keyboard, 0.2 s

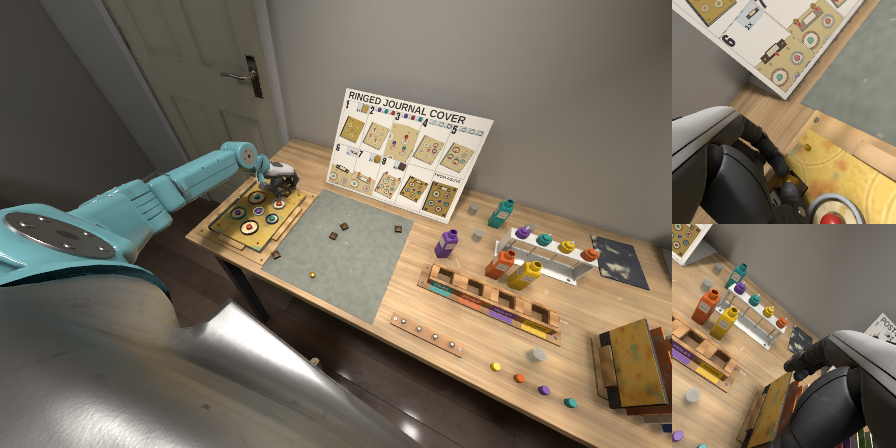R 446 369 41, 0 100 0, 56 0 83, 96, tips 15 -12 123, 21 106 124, 4 106 125. L -160 574 595, 0 100 0, -67 0 -75, 3, tips 19 -33 106, 19 -58 109, 6 -45 63. Base. Head 34 51. Camera 599, 0 78 63, 100 0 0

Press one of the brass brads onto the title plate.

L> f7 x3
